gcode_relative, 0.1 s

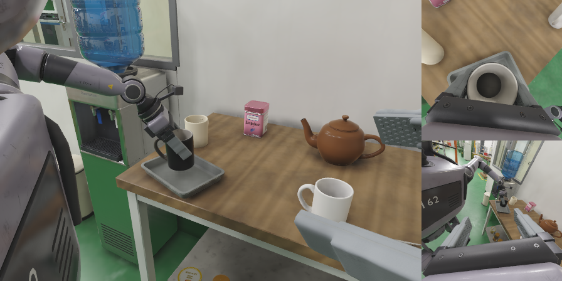R 378 -71 374, -31 91 -27, 82 40 41, 94. L 362 535 100, 57 -6 -82, -11 -99 0, 83. Camera 232 -209 488, 24 86 -44, 96 -27 -1

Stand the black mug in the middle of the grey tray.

T2 G91 G1 X-0.3 Y0.0 Z-7.0 A-0.1 B0.2 C0.0 S68.0
